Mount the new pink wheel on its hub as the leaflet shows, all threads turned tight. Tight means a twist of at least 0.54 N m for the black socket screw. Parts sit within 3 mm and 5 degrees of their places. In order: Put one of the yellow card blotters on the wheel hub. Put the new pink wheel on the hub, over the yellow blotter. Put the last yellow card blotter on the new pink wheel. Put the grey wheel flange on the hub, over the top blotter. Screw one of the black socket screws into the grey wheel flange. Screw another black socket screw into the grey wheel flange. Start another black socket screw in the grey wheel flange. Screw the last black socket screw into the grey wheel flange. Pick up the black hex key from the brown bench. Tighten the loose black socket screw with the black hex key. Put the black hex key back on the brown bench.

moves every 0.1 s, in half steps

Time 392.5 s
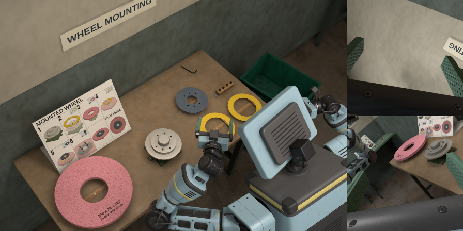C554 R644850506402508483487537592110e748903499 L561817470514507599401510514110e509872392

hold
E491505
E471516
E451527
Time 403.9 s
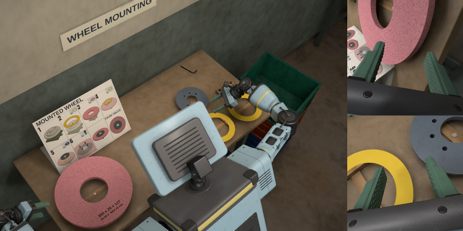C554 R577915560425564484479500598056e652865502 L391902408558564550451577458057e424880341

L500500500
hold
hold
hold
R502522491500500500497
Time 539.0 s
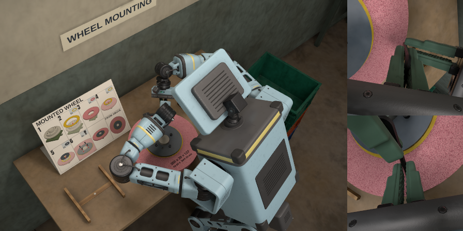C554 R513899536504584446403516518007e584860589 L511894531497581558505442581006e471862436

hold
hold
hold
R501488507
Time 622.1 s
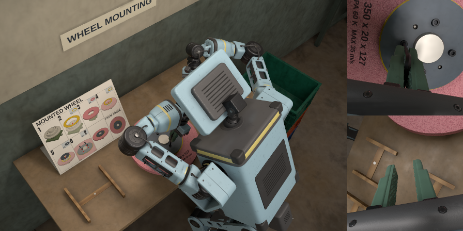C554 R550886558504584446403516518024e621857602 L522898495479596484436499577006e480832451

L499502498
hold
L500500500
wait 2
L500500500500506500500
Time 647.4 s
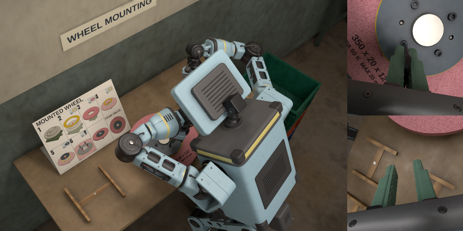C554 R550886558504584446403516518024e621857602 L522898495474597501504500600006e477838447

L500502500502520499500
L500502500502522499500
L500502500500522500500
L500502500500520500500e498498491
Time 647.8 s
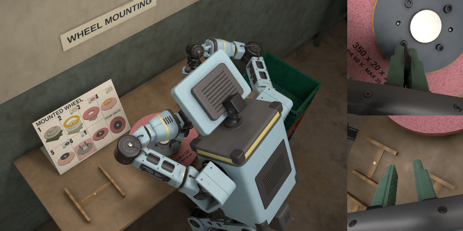C554 R550886558504584446403516518024e621857602 L522898495475597505520500598006e476838445

L500502500500520500500
L498502501499522498500
L498502501500522497500
L500502500502520499500
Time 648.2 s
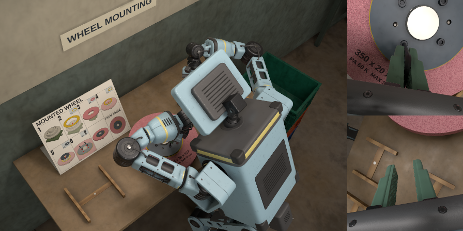C554 R550886558504584446403516518024e621857602 L522898494477597509535499594006e475839443

L501502502500520500500
L501502502500520500500
L500502500502522499500
L500502500502522499500
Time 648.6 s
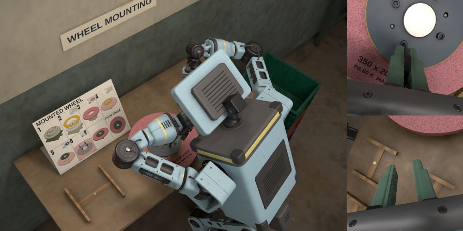C554 R550886558504584446403516518024e621857602 L522898494478597513549499587006e474840440

L500502500502520499500
L501502502500520500500
L500500503499522498500
L498500501500522497500
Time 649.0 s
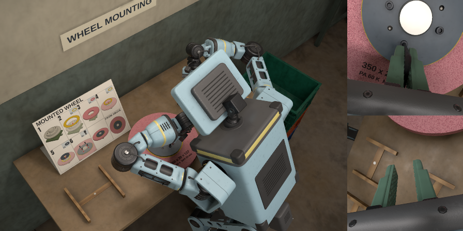C554 R550886558504584446403516518024e621857602 L522898494480597515562500578006e473841438

L500502500502520499500e496500483
L500502500503520500500
L501502502500520500500
L500500503499522498500
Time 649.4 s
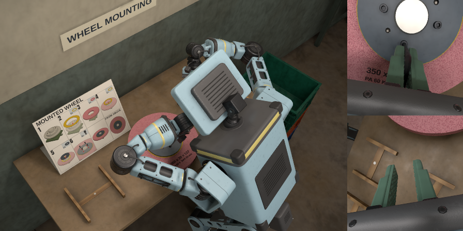C554 R550886558504584446403516518024e621857602 L522898494483597519573500568006e473841435

L500502500502522499500
L500502500502520499500
L500502500502520499500
L500500503499520498500
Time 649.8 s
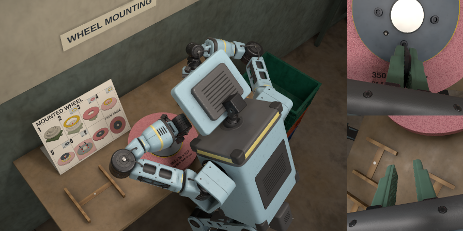C554 R550886558504584446403516518024e621857602 L522898494486597522583499556006e472843432

L501502502500522500500
L500502500502522499500
L501502502502520499500
L501500502500520500500
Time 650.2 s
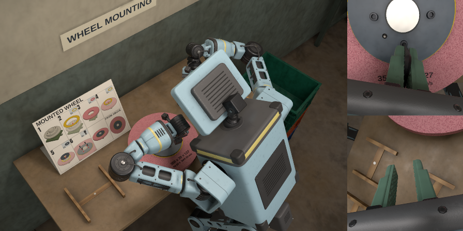C554 R550886558504584446403516518024e621857602 L522899494489597523591500542006e471845429

L501500502500522500500
L500500503500522497500
L500500503500520497500
L501500502502520499500e498500486
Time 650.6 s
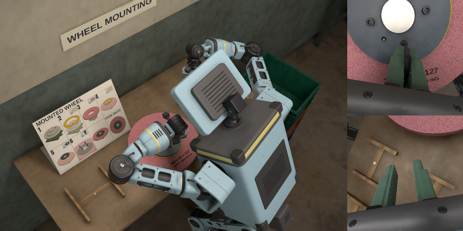C554 R550886558504584446403516518024e621857602 L522898494493597524596499529006e470846427

L501500502502520499500
L501500502502522499500
L501500502502522499500
L501500502502520499500
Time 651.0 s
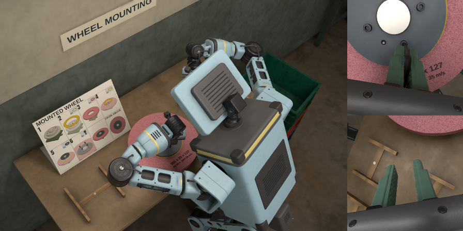C554 R550886558504584446403516518024e621857602 L521899494498597525599500511006e470847425

hold
hold
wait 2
L501500502502496499500
L501498502
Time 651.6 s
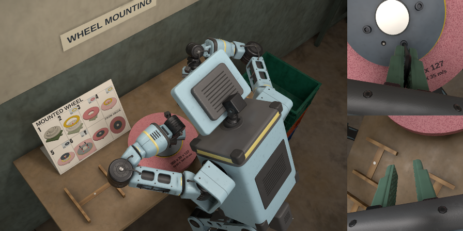C554 R550886558504584446403516518024e621857602 L521899494498597525600499510006e470847424

L501494502
L501488502
L501486502
L503490503500498500500
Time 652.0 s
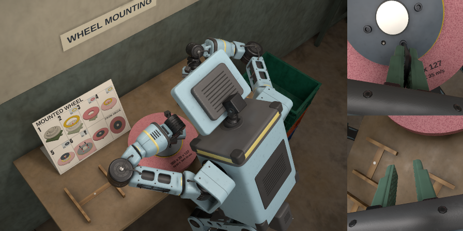C554 R550886558504584446403516518024e621857602 L522897494498597526599499510006e470847424

hold
hold
hold
L494496502500492500500
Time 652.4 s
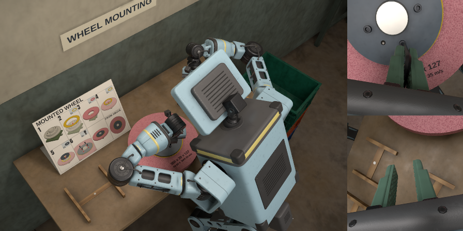C554 R550886558504584446403516518024e621857602 L522896494498597525599499511006e470846424

L492494507500484500500
L488496510503476500500
L483498514501468502500
L483498514501464502500e503488516
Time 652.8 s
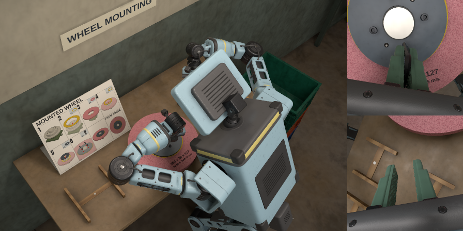C554 R550886558504584446403516518024e621857602 L519895496493596525596499528006e471845426

L485498516501462502500e504482517
L483500514501462502500
L483500514501462502500
L485500513501462502500
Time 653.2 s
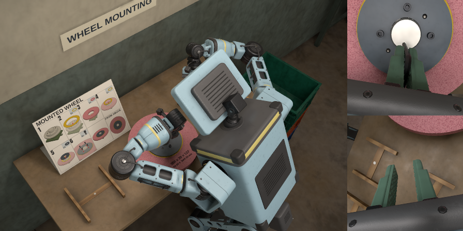C554 R550886558504584446403516518024e621857602 L516895499486596523584500554006e472842430

L486498512501464502500
L489498509503464503500
L492500507503462503500
L492500507501462502500
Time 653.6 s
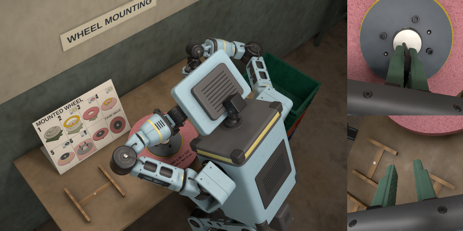C554 R550886558504584446403516518024e621857602 L513895502478596519565500576006e473841435

L494500505501464502500
L496500501501464502500e509486519
L497500500501462502500
L500500500501462502500
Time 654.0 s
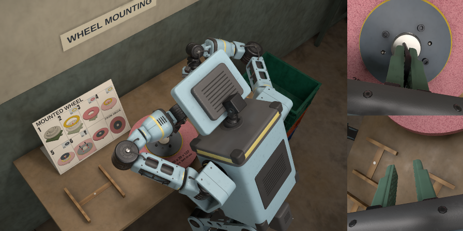C554 R550886558504584446403516518024e621857602 L512895502473595513542499591006e474839439

L501500502500464503500
L503500500500464503500
L505500496501462502500
L506500492501462502500
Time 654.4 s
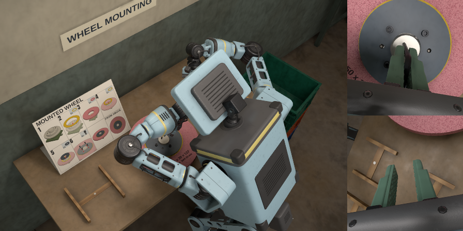C554 R550886558504584446403516518024e621857602 L513895502469595505515499599006e476837445

L509500495498462501500
L510502494498464501500e512490524
L513502491500464503500e511486519
L514502488500462503500
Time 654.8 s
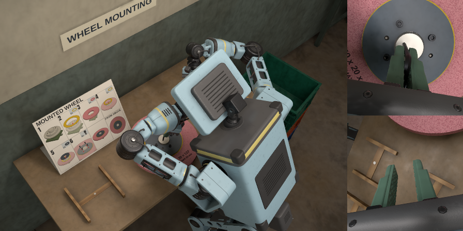C554 R550886558504584446403516518024e621857602 L515895500467594496487500599006e479835449

L516502488500462503500
L516500488500462503500e519470516
L518500487498464501500e519462510
L518500487498464501500e515476511
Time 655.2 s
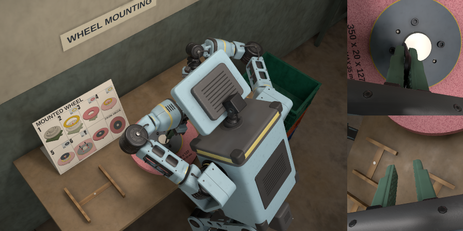C554 R550886558504584446403516518024e621857602 L519896498468594486460500591006e482830453

L516502488500466500500
L513502491501472502500
L510502494498480501500
L507500496498490501500
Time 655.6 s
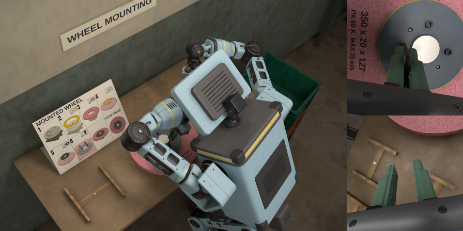C554 R550886558504584446403516518024e621857602 L522896496471593479441500581006e484829455

L502500499
hold
hold
hold
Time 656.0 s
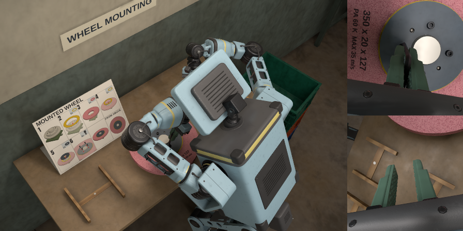C554 R550886558504584446403516518024e621857602 L522896495471593479440500580006e484829455

L503502500502498499500
L503504500502496499500
L503506500
L500506500
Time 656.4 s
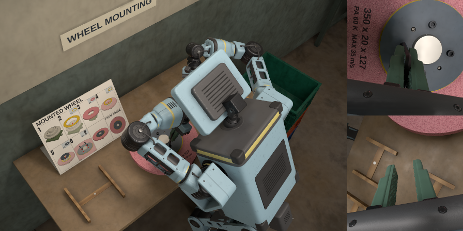C554 R550886558504584446403516518024e621857602 L522897496472594479439500579006e484830455

L500506500
L500506500
L502506499
L500500500
